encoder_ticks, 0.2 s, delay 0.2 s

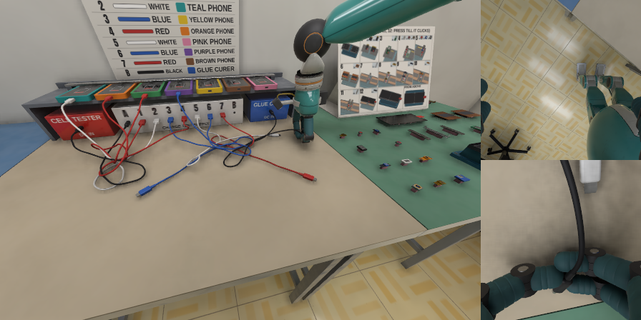R joints 33 88 -51 106 80 -73 78, 317 -478 4, -12 -10 -99, 65 -76 0, 0, tips 0 -7 125, 12 3 127, -12 11 130. L joints -3 145 30 86 -36 101 -69, 346 331 490, 0 0 -100, 0 -100 0, 126, tips 0 75 145, 12 -74 147, -12 -74 147. Torso joints 487. Base. Head -46 39. Camera 168 -61 255, 54 -56 -63, -72 -70 0
2424,3051,1463,3254,2958,1216,2937,0,0,-7,125,12,3,127,-12,11,130,2012,3698,2384,3024,1641,3194,1259,126,0,75,145,12,-74,147,-12,-74,147,487,0,0,2048,1526,2493

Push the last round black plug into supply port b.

2357,3107,1487,3273,3004,1358,2895,0,0,-12,128,12,11,130,-12,11,129,2011,3699,2385,3024,1641,3194,1259,126,0,75,145,12,-74,147,-12,-74,147,487,0,0,2048,1528,2493
